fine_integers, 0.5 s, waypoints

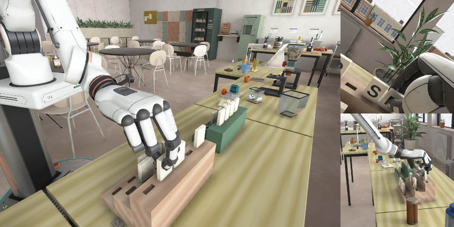R 748 -300 159, 42 -17 -89, 82 -34 46, 9, tips 21 49 177, 34 78 178, 9 80 177, -14 57 88, -30 57 80. Base. Camera 838 -606 418, -22 88 -43, 97 26 2
74825,-30028,15900,22631,15213,3722,855,2116,4904,17653,3426,7803,17820,852,7976,17701,-1374,5691,8843,-2983,5672,8001,0,0,0

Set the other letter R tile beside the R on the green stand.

74811,-30025,18113,22553,15198,3756,0,2419,7870,16583,3089,6362,17233,783,6924,17164,-1458,5860,8052,-3023,5890,7373,8,-3,0
